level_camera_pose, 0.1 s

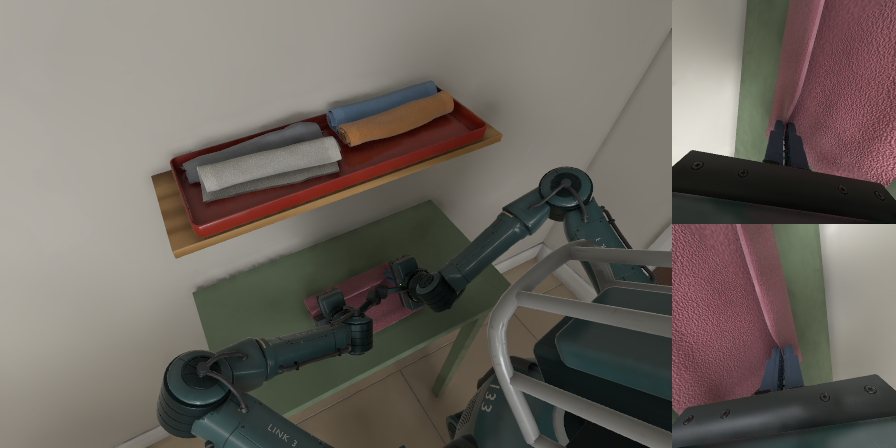R 123 808 550, -32 68 66, -31 -73 61, 4. L -39 809 465, -33 68 66, 30 73 -61, 4. Base. Camera 836, -1 75 67, 100 1 0
R531702388468568566469427561004 L490702366467568566530573439004 B500500500

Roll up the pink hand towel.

R531702386469571563468430564004 L491703365469571563531570436004
